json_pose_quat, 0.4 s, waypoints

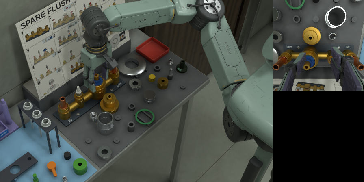R 675 188 137, 1 0 -100, -3 100 0, 54. Camera -94 815 1246, 45 -47 -76, -70 -72 4
{"arm": {"position": [0.675, 0.188, 0.137], "rotation": [0.003, -0.013, 1.000, -0.001], "gripper": 0.054}}

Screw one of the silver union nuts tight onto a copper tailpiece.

{"arm": {"position": [0.551, 0.276, 0.096], "rotation": [0.001, -0.013, 1.000, 0.000], "gripper": 0.056}}
